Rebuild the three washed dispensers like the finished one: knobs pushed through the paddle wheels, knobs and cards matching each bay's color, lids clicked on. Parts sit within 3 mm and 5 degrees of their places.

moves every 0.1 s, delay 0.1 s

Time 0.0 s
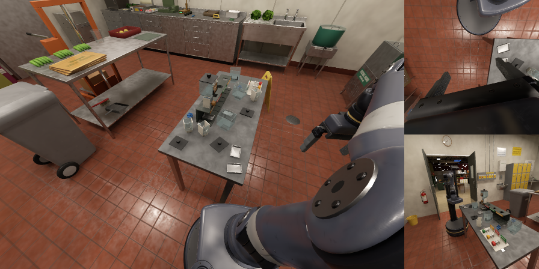C550 R595591305500600500401500511110e533526249 E506550

hold
R500497500
R500490500e500491500
R500482500e500482500
R501478500e500478500
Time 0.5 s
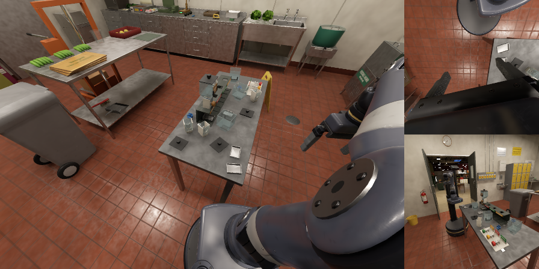C550 R595590305500600500401500511110e533526249 E506550

R500481500e500479500
R500487500e500484500
hold
hold
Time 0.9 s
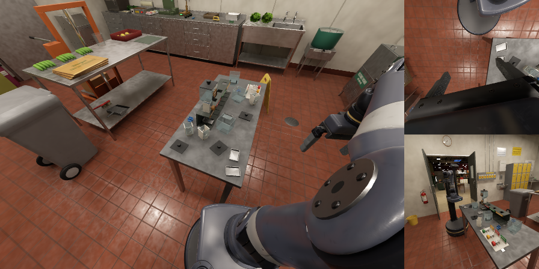C550 R595591305500600500401500511110e533527249 E506550

hold
hold
R497503508500500500466
R493509519501501500500
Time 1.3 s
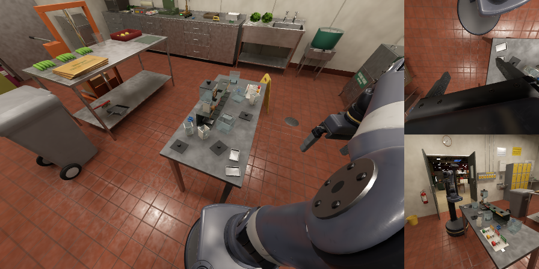C550 R594592307500600500401500511107e534526249 E506550

R487517533503507500500
R482523543506513499500
R478528547508517498500
R475532546510521497500
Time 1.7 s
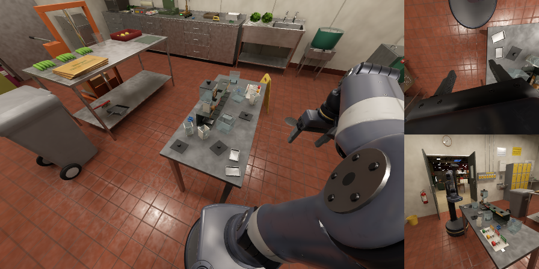C550 R589599321502600505403500524076e537526251 E506550

R473534542511523496500
R471535538511524495500
R472534532510523495500
R474533526509522494500
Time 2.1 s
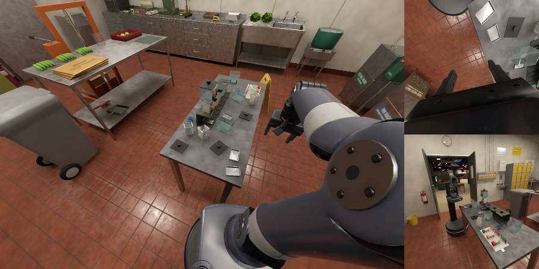C550 R577614338513598516416501555076e540526255 E506550

R476531519508520494500
R477529515508519494500
R478528511507518494500
R478528507506518494500
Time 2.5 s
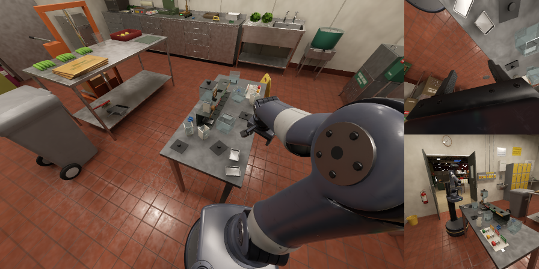C550 R567628346528594521436502577076e542526263 E506550

R478529504505518494500
R478530501505518494500
R477531498504518493500
R475534493504519493500
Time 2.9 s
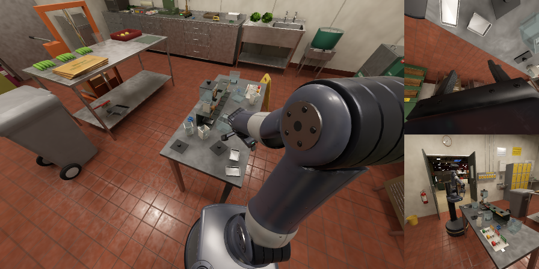C550 R558640348543589518459501591076e539528276 E506550

R473539488504521492500
R471543482503522491500
R473543478502520492500
R476542476501518492500
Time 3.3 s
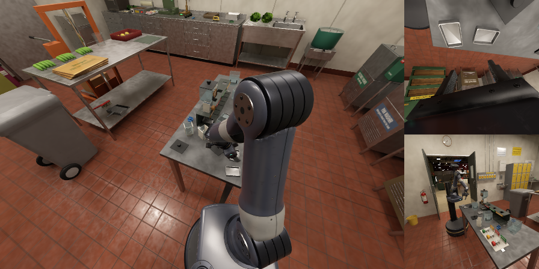C550 R546657342558581506488501599076e528536295 E506550

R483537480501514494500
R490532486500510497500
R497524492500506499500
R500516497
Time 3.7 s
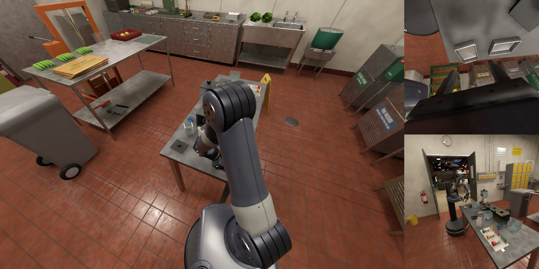C550 R539673335565576495507501600076e515548309 E506550

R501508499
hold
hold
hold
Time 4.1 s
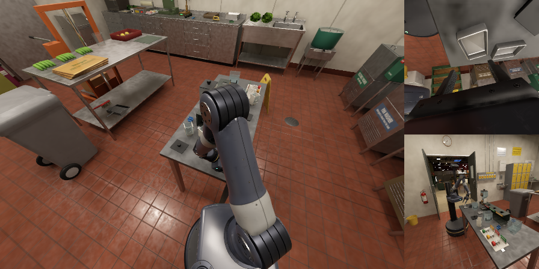C550 R539676335565576495507501600076e513552312 E506550

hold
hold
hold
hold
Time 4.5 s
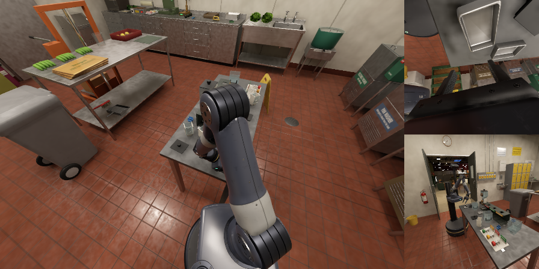C550 R539676335565576495507501600076e513551312 E506550

hold
hold
R501499499
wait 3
R492498505
R481495512
R470491519
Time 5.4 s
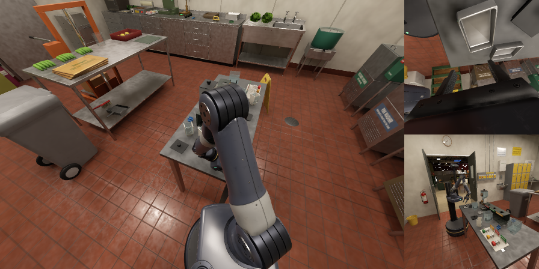C550 R537675336565576495507501600076e513551312 E506550

R464489523500501500500
R469497519
R480507512
R492513505
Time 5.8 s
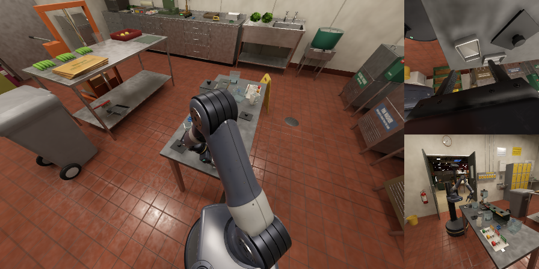C550 R524673345565576494508501600076e507554312 E506550

R499514501500500500500
R501509500
R501503500
hold
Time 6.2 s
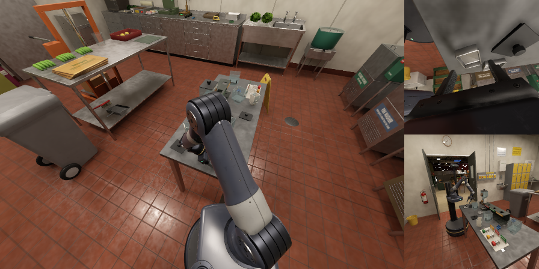C550 R522678346565576494508501600076e504559315 E506550

hold
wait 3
R501510499
R501520498500499500491
R501522498
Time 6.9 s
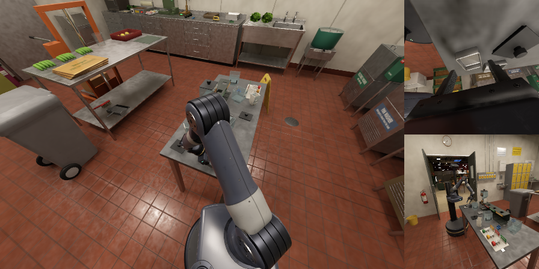C550 R522681346565576494508501600076e504560316 E506550

R501518499
R501510499
R501503499
hold
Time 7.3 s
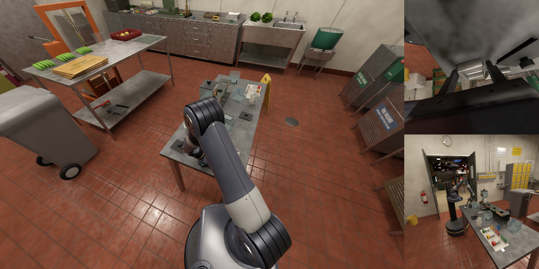C550 R523687346565576494508501600067e502565319 E506550

R501500500500500500487
hold
R501499499
hold
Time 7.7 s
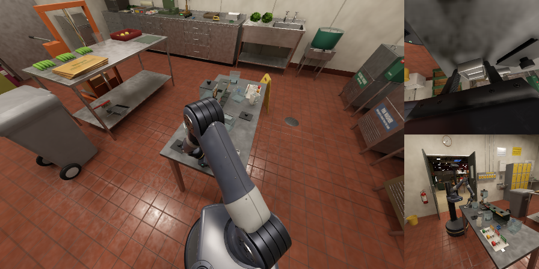C550 R523687346565576494508501600058e502566319 E506550

hold
hold
R500491500
R501481501500498501500
R503470507500492504500
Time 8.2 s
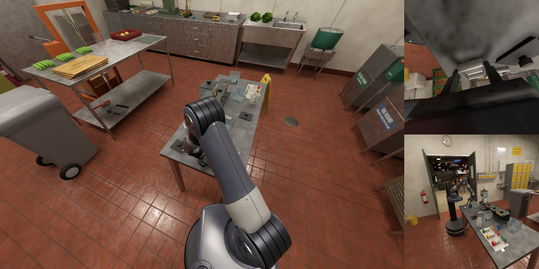C550 R522685346565576494507501600058e502565319 E506550

R505462513499485507500
R510453513498477511500
R515450508497471513500
R519452499496470514500
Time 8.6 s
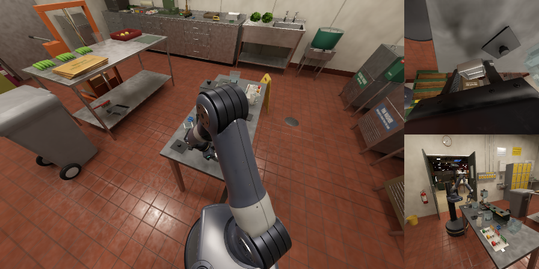C550 R525668351554584509481502598058e511550309 E506550

R519458492495472513500
R517465488494475510500
R516470486494476508500
R516474485493478508500
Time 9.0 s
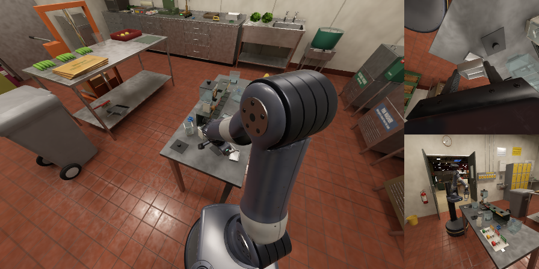C550 R532651347531593520443502582058e529533287 E506550

R517476484493480507500
R517477484493481506500
R518477484492480505500
R522476483491479505500
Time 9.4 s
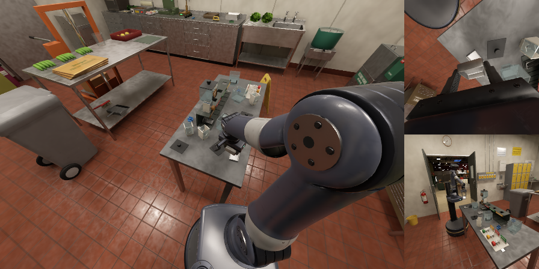C550 R539641341515597517421501562058e538527271 E506550

R525475482491479505500
R529474481491478504500
R533473482490478503500
R533476485491482502500
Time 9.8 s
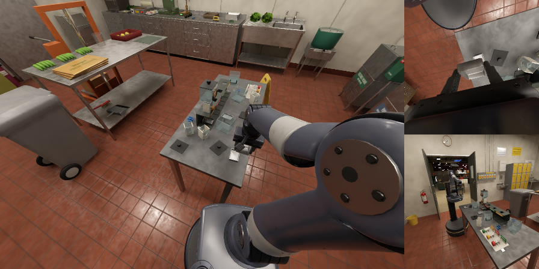C550 R552629332502600506405500530058e541526257 E506550

R530480488493486501500
R523486492496490500500
R515492495497494500500
R507497497
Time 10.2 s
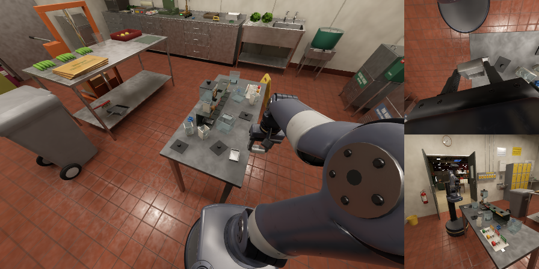C550 R561623328500600499401500516058e541526256 E506550

R503499500
R501499500
hold
hold
B499496503
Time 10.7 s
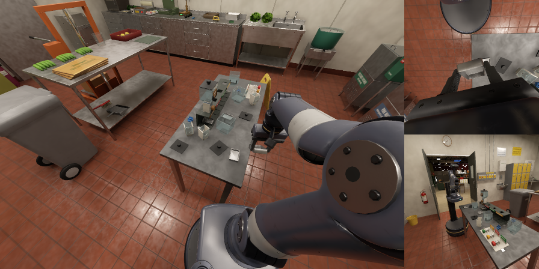C550 R562622328500600498401500515058e541526256 E506550

B498489508
B497480514
B495473519
B494466524
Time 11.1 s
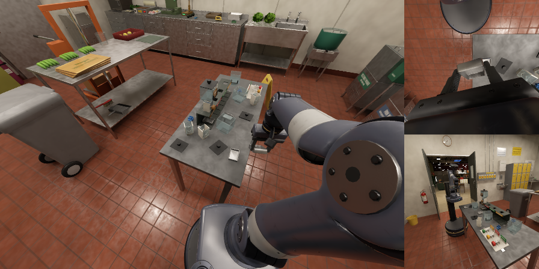C550 R562622328500600498401500515058e541526256 E506550

B493459529
B493452535
B492446538
B491442541
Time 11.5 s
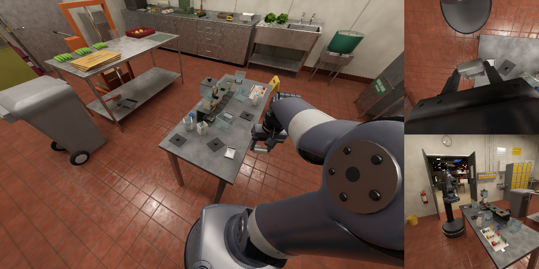C550 R562622328500600498401500515058e541526256 E506550

B491437545
B491433548
B490431549
B490430550
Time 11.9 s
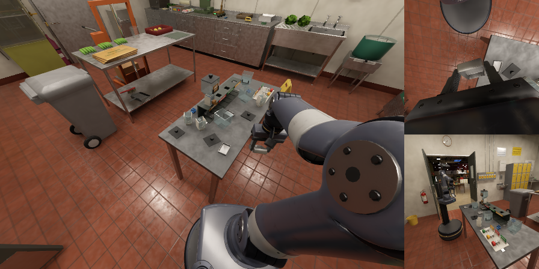C550 R562622328500600498401500515058e541526256 E506550

B490430550
B490429551
B490430550
B490432549
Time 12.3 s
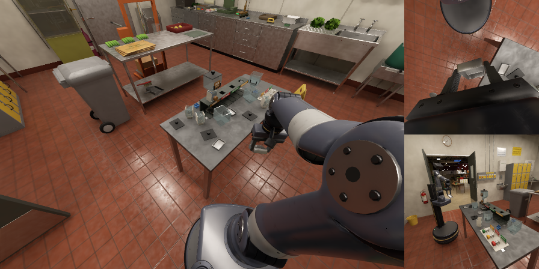C550 R562622328500600498401500515058e541526256 E506550

B491436546
B491440543
B492444540
B492450535
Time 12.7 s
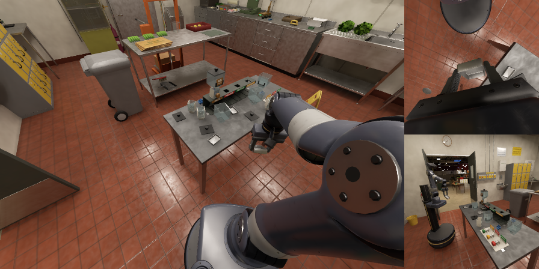C550 R562622328500600498401500515058e543526256 E506550

B493456531
B494463527
B495470521
B496477516
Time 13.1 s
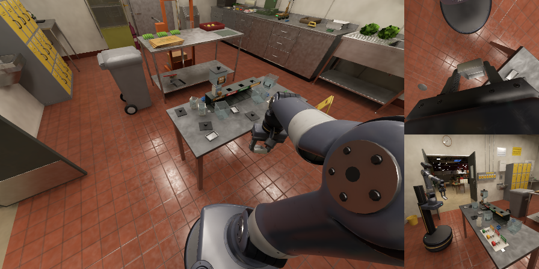C550 R562622328500600498401500515058e540526257 E506550

B497486511
B499494505
B502497503
B508495505
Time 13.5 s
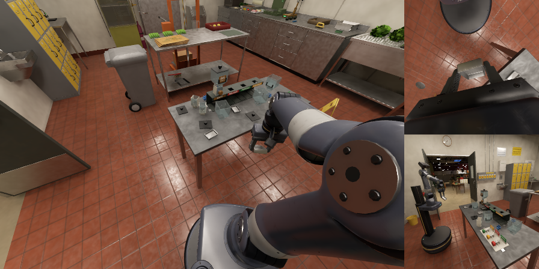C550 R562622328500600498401500515058e540526257 E506550

B514490510
B521485515
B528480520
B534476525
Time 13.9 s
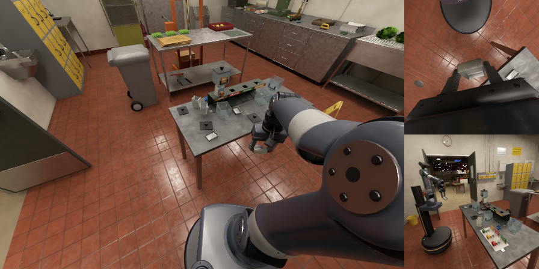C550 R562622328500600498401500515058e541526257 E506550

B538473528
B543471531
B548468535
B551465538
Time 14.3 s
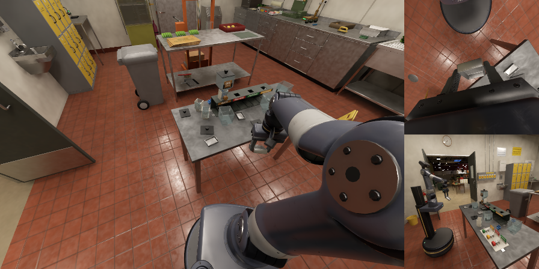C550 R562622328500600498401500515058e541526257 E506550

B554463540
B557462541
B559461542
B560460544
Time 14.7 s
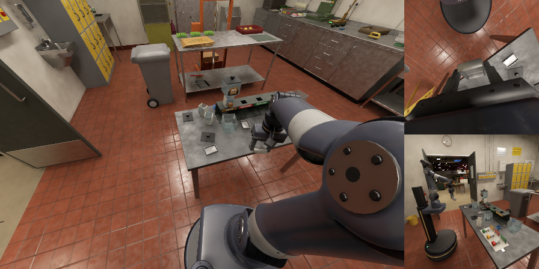C550 R562622328500600498401500515058e541526256 E506550

B560460544
B559461543
B558461542
B555463540
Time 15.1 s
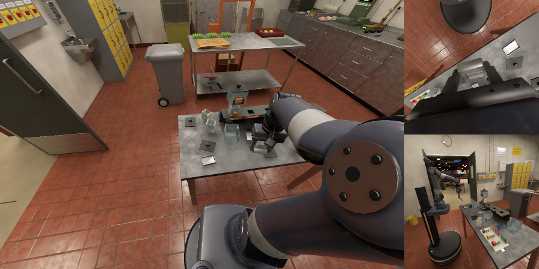C550 R562622328500600498401500515058e541526256 E506550

B552465538
B548468535
B544470532
B539473529
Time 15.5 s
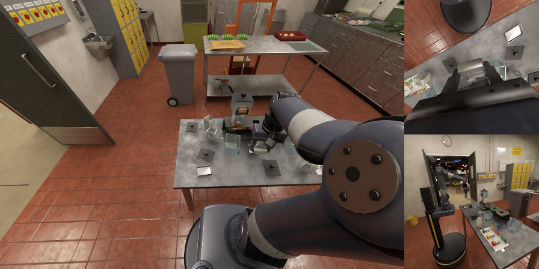C550 R562622328500600498401500515058e541526256 E506550

B533477524
B528480520
B522484516
B515489512
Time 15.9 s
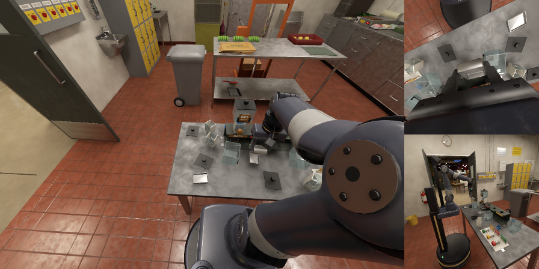C550 R562622328500600498401500515058e541526256 E506550

B508494507
hold
hold
hold
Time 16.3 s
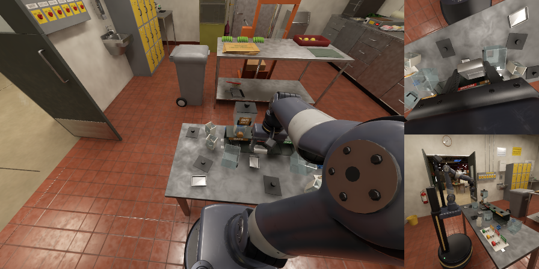C550 R562622328500600498401500515058e541526256 E506550

hold
hold
E494501
E473506
E443512
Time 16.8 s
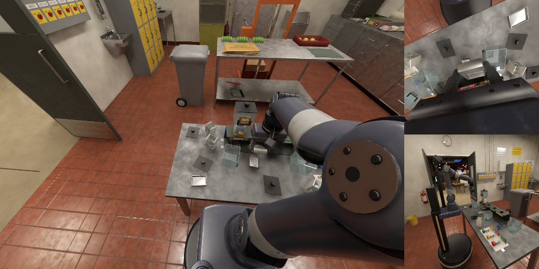C550 R561622328500600498401500515058e541526256 E505550

E414518
E402521
E412519
E441513
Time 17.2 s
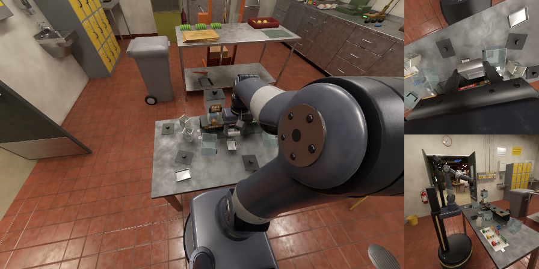C554 R530621343501600498401500485058e531525268 E488554

hold
hold
hold
hold
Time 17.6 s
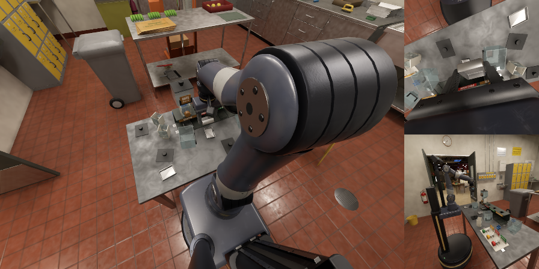C557 R507620347501600498406500465058e523524275 E477556

hold
hold
R506508502501501499500
R513519505502503497500
R523531516507505496500
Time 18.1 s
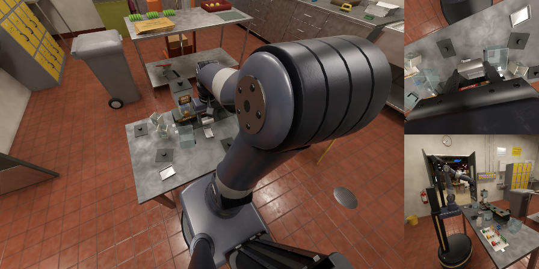C557 R508623348502600499406502466058e522524275 E476556

R530539527513505495500
R533542536519504495500
R533541542522503495500
R529539542523500498500
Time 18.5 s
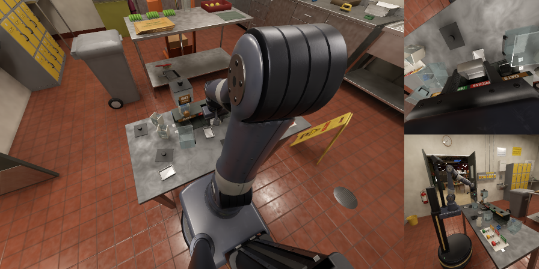C557 R520639360510598519405515474058e521524285 E476556

R523538539522497501500
R513534531519495504500
R503531524516494507500
R495532519514493510500
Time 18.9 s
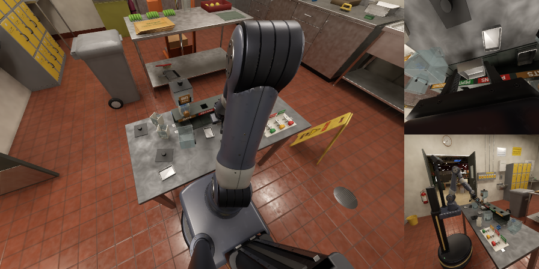C557 R528657376504587549405519474058e524531308 E476556

R489534516512492513500
R481540513509492518500
R476543512508492520500
R474531515508492517500
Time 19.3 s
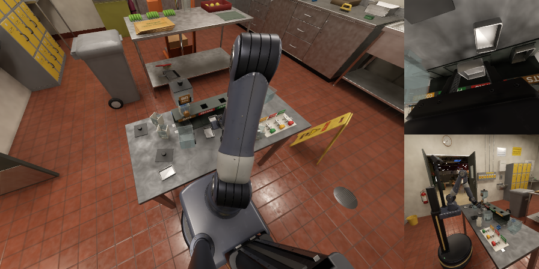C557 R522671381482578560406504467058e529540326 E476556

R476516520507493511500
R481507523504495506500
R485504524502498502500
R487503525
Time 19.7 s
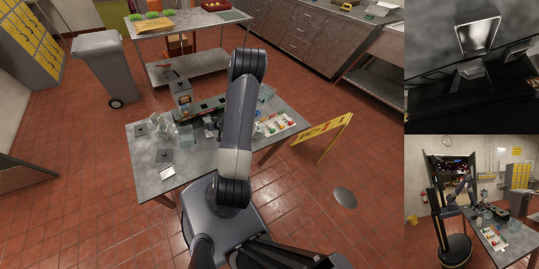C557 R513678391466569564409494459058e532553340 E476556

R488503523
R491502519
R494501515
R497500508
